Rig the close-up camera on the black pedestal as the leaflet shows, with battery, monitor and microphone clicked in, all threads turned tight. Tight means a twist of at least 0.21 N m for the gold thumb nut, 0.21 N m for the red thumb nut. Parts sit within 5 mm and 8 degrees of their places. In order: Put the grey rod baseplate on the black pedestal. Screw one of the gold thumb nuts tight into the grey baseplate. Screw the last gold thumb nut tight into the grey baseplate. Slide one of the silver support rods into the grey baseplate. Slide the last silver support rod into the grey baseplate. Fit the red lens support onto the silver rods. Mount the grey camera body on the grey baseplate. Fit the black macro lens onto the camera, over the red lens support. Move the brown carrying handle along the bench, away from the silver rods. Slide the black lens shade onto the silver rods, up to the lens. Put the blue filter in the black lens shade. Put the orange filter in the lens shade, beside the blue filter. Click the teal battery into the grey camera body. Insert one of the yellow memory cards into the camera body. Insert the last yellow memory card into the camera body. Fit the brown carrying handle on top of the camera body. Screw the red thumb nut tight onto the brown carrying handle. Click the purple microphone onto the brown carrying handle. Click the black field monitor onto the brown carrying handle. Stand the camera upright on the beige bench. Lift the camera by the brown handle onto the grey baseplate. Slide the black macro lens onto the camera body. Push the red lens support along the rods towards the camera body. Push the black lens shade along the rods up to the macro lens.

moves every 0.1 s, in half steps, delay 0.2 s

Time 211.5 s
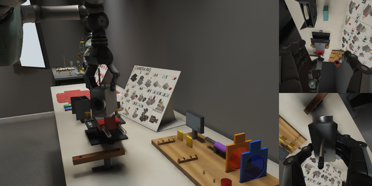C512 R466544490499600497401500517051t500462645i523531647m500531647r477531647e488441428 L448533590518588455593500536099t500560645i523442647m500442647r477443647e361461615

R475508607503454499500e471506606
R482514604504456500500e467510597
R487514588504464500500
R492514568504472498500e479528562
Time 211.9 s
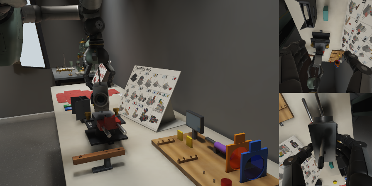C512 R460547517499600499403499477051t500462645i523531647m500531647r477531647e482442452 L448533590518588455593500536099t500560645i523442647m500442647r477443647e361461615

R495514544504482498500e486528543
R497512521503490499500e491518527
R499506506e493508515
R498502499e498506508
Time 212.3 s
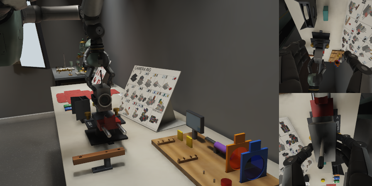C512 R459551526500600500406500465051t500462645i523531647m500531647r477531647e479447461 L448533590518588455593500536099t500560645i523442647m500442647r477443647e361461615

R498500496e497502505
hold
hold
hold
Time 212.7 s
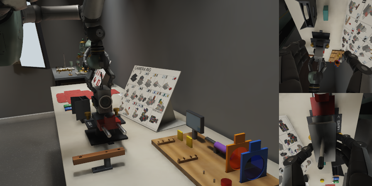C512 R459553526500600500406500465051t500462645i523531647m500531647r477531647e478447462 L448533590518588455593500536099t500560645i523442647m500442647r477443647e361462615

hold
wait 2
R499494495
hold
hold
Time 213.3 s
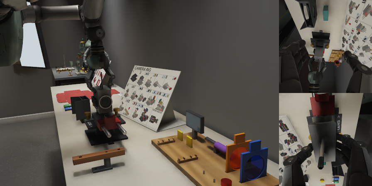C512 R459553526500600500406500465051t500462645i523531647m500531647r477531647e478447462 L448533590518588455593500536099t500560645i523442647m500442647r477443647e361462615

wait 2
R499494495498500499500
R498498492497500501500
R499500495
R499504495
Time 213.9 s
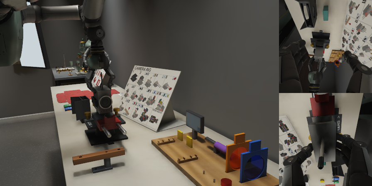C512 R459553525500600499406499465051t500462645i523531647m500531647r477531647e478448462 L448533590518588455593500536099t500560645i523442647m500442647r477443647e361462615

R498504496
R498502496
R499500497
R499498497i500474491m500472491r500474492
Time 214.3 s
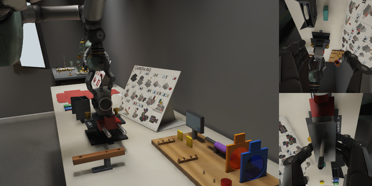C512 R459555525499600499406499465051t500462645i523531647m500531647r477531647e479449462 L448533590518588455593500536099t500560645i523442647m500442647r477443647e361462615

R499498497
R498498496
R498502496
R498504496
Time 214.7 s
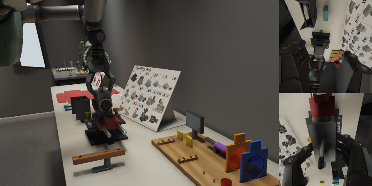C512 R459556525499600499406499465051t500462645i523531647m500531647r477531647e479450463 L448533590518588455593500536099t500560645i523442647m500442647r477443647e361462615

R498502496
R498498496
hold
hold
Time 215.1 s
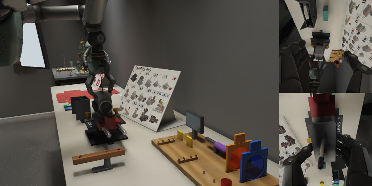C512 R459558525499600499406499465051t500462645i523531647m500531647r477531647e479451463 L448533590518588455593500536099t500560645i523442647m500442647r477443647e361462615

R498500496t500525494i500487497m500485497r500486497 L500502507502496501500t500503500i500497500m500497500r500496500
Rt500501500i500499500m500499500r500499500 L502508520502490501500
Rt500499500i500501500m500501500r500501500 L507518539504480500500
L509526562507472500500
Rt500501500i500501500m500501500r500501500 L513534583505464499500
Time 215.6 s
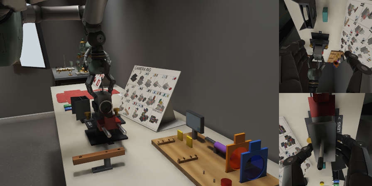C512 R459558525499600499406499465054t500460645i523532647m500531647r477531647e479451463 L448535594520588457591500541104t500562645i523440647m500440647r477440647e360462615

Rt500501500i500501500m500501500r500501500 L514542600507454497500
Rt500497500i500505500m500505500r500505500 L511548614508448495500e487512499
Rt500492500i500511500m500512500r500511500 L508548619506446494500
R499494497t500487500i500513500m500513500r500513500 L506546614503446490500
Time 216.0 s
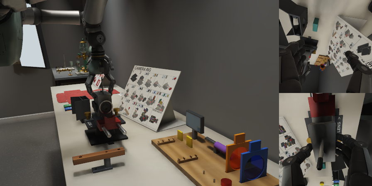C512 R459558525499600499406499465057t500459645i523533647m500533647r477533647e479451463 L452544614532590469575497567105t500562645i523439647m500440647r477439647e358465615

R499488497t500490500i500511500m500511500r500511500 L509550606502444489500
R499480497t500495500 L523556586499438486500
R500472496t500501500 L542562563498432480500
R504464486502500501500 L561568539496428476500
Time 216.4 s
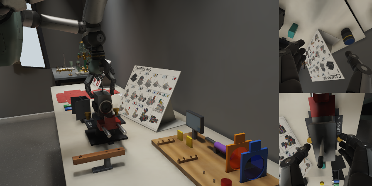C512 R459557525499600499406499465080t500448645i523546647m500546647r477546647e479450462 L454555640547587486541493591105t500562645i523439647m500440647r477439647e356469615

R508460475 L576568518493430473500
R518462455505500503500 L576564502493440473500
R529468433510500503500 L567554494494454475500
R542472406511500504500e537480380 L552540492495468481500
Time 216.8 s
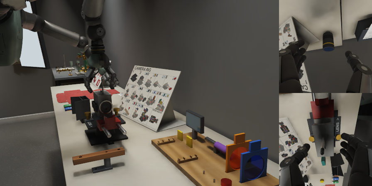C512 R461549522499600500406499465080t500450645i523547647m500547647r477547647e482445454 L467571649562578511489495599105t500562645i523439647m500440647r477439647e364475616

R551476388513500506500e535486353 L535526493497482486500
R554478376516500505500e525496331 L519514495498492492500
R555480370517500506500e508506320 L509508496
R556482373516500508500e488514322 L504504498
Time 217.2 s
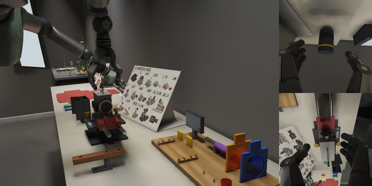C512 R471544501495599510406499465080t500450645i523547647m500548647r477547647e489442422 L478579650567571522469501595105t500562645i523439647m500440647r477439647e372480615

R558482374515500507500e470520325 L503500499
R556482373515500507500e451526337
R558482374516502505500e438534348
R558482374516502505500e430536369
